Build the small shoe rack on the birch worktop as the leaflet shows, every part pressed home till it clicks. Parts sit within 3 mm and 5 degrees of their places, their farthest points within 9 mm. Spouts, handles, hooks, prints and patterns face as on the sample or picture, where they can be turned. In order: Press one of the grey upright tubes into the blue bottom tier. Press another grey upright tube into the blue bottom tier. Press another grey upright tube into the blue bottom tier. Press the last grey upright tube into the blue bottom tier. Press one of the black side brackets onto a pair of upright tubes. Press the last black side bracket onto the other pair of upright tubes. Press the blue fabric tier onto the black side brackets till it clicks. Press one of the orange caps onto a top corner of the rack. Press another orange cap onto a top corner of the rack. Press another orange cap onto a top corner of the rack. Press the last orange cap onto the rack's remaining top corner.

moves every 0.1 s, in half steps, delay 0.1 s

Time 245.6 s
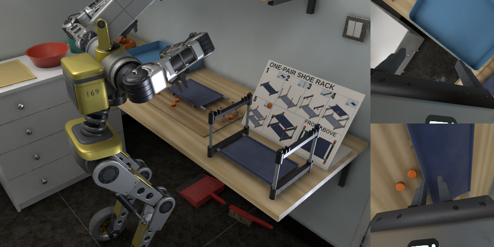C533 R492696629530592525571461559024e508614558 L415650719504596529590510457110e361631665

R500526500
R498536500
R498540498
R500534500
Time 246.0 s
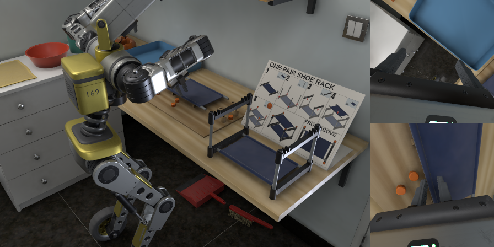C533 R492702629530592525571461559024e508617559 L415650719504596529590510457110e361631665

R502524500
R500510500
hold
hold
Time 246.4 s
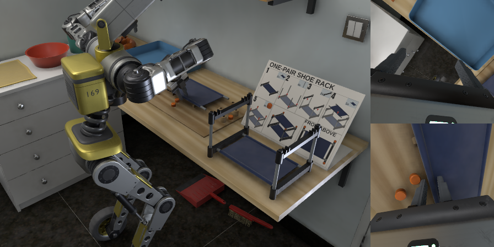C533 R492706629530592525571461559024e508621560 L415650719504596529590510457110e361631665

R500500500500500500476
hold
hold
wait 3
R500488500
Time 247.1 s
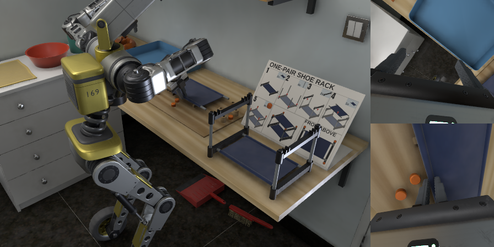C533 R492706629530592525571461559012e508621560 L415650719504596529590510457110e361631665

R502472496
R508450480
R515432462
R519424444502500500500
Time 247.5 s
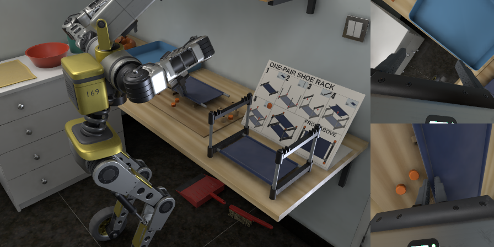C533 R493700627530592525571461559012e510617558 L415651720504596529590509457110e361631665

R524424435
R528426431502500498500e530438425
R532428427e524440419
R534432423
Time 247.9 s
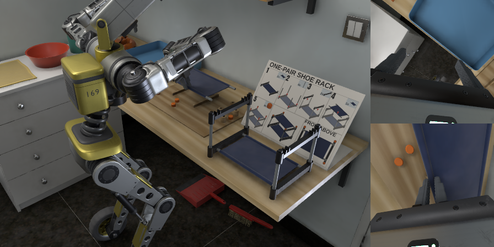C533 R498684613530591527570460559012e517603543 L415650719504596529590509457110e361631665

R534436421
R536440419500500498500
R538444417
R540450415
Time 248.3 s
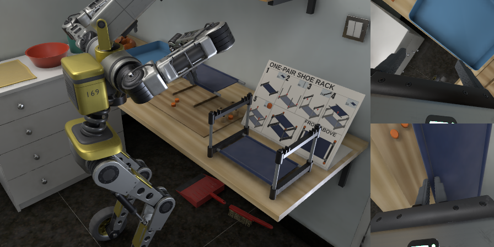C533 R505669596531591527570459558012e522594522 L415650720504596529590509457110e361631665

R542456411e499490382
R544460409e491500378
R544466409500500498500e485514380
R544472407
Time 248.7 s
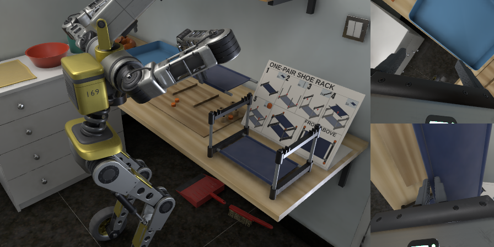C533 R514659576531591528570458558012e522593495 L415650719504596529590509457110e361631665

R546476405498500498500
R546482403
R546486403
R544492403496500500500
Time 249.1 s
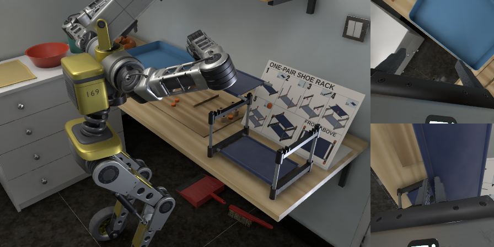C533 R524654556532591528569458559012e516602469 L415650719504596529590509457110e361631665

R546494403
R546498401
R544502399498502500500
R542506399
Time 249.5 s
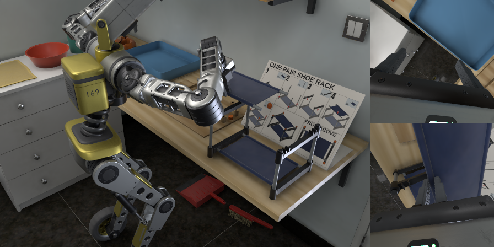C533 R533652534531591527569459560012e505618450 L415651720504596529590509457110e361631665

R540508401498500502500
R540512403e449564471
R536512407e458560483
R528512425498502500500
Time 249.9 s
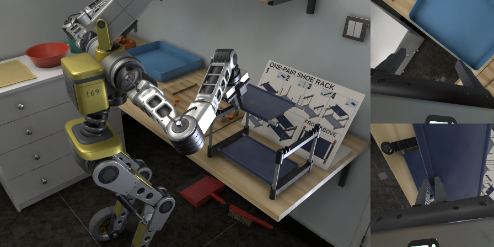C533 R542654512530592526569460560012e493633441 L415651719504596529590509457110e361631665

R519510446
R513510462
R509510474500500500500
R504506486
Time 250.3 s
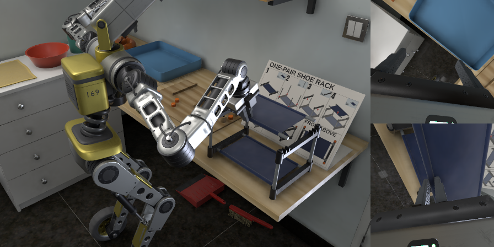C533 R547657499530592525570461560012e487641439 L415650719504596529590509457110e361631665

hold
hold
hold
R502510502
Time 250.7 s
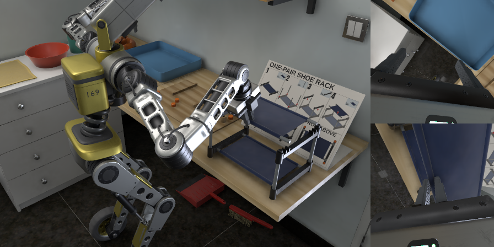C533 R547658498530592525570461560012e486642439 L415650719504596529590510457110e361631665

R502520502
R502520500
R500516500502500500500
R500516500
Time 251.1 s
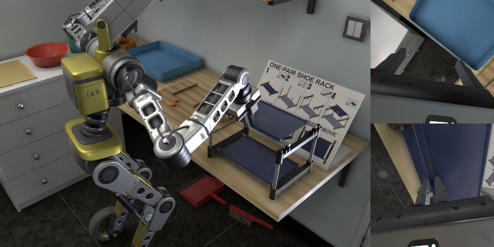C533 R548661498530592525570461560012e485642438 L415650719504596529590510457110e361631665

R500516500
R500520500
R498520500
R500514500
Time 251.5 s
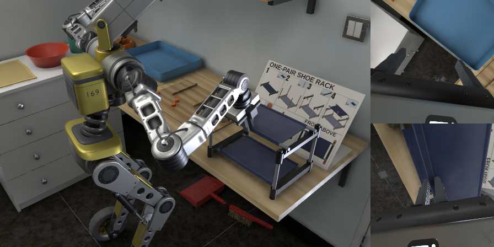C533 R547665498530592526570461560012e483643438 L415650719504596529590509457110e361631665

R500506500
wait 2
R500504500500500502516
R502498500498500502520e506502502
R504486502498500502500e516496506
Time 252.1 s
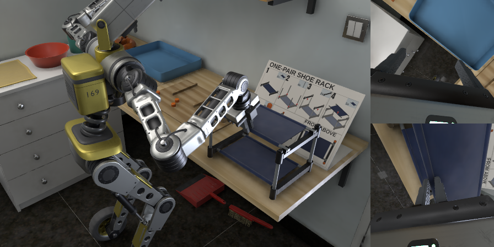C533 R547666498530592526570460559015e483643438 L415651719504596529590509457110e361631665

R506472506498500504522
R514476514492500510500
R525484523486500516521
R531492527484500520500
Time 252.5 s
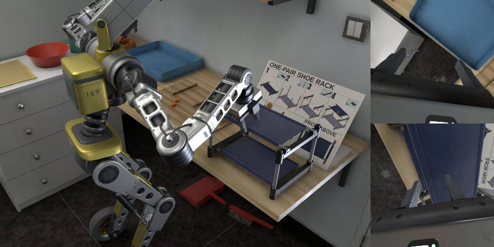C533 R549662499526594523571465561054e489639439 L415650719504596529590509457110e361631665

R531494525484500520512
R529498525484500518500
R529502525486500518511
R529504525486500516500
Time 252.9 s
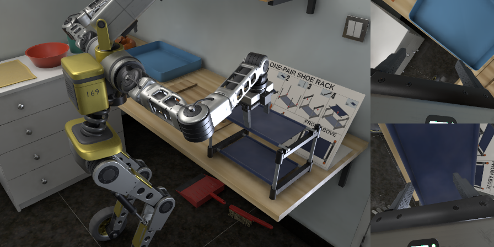C533 R556660505512599510575484564087e502623447 L415650719504596529590510457110e361631665

R525508523486500514500
R518512514492500510500
R510518506496500506500
R504520502
